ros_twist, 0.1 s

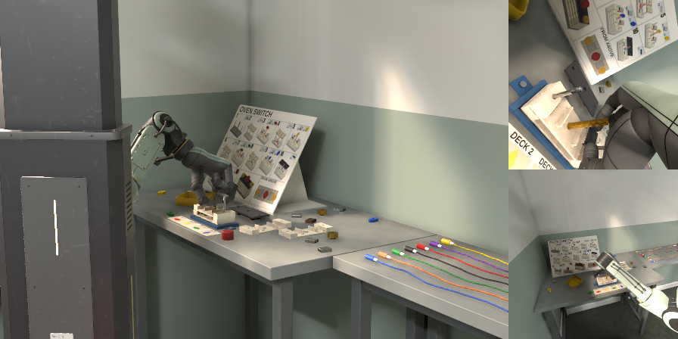R 420 -248 54, -38 -31 -87, 59 -80 3, 12, tips 22 34 129, 24 76 131, 8 54 76, -13 52 68. Base. Camera -1642 -491 545, 98 7 -19, 7 -100 0

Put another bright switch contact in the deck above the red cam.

twist: {linear: {x: 0.000, y: 0.000, z: 0.000}, angular: {x: 0.00, y: 0.00, z: 0.00}}
gripper: {position: 0.000}
thumb: {thumb_x: 0.000, thumb_y: -0.010, thumb_z: 0.010}
index: {index_x: 0.000, index_y: 0.010, index_z: 0.010}
middle: {middle_x: 0.000, middle_y: -0.010, middle_z: 0.028}
ring: {ring_x: 0.000, ring_y: 0.000, ring_z: 0.000}
cmd_vel: {linear: {x: 0.000, y: 0.000}, angular: {z: 0.00}}
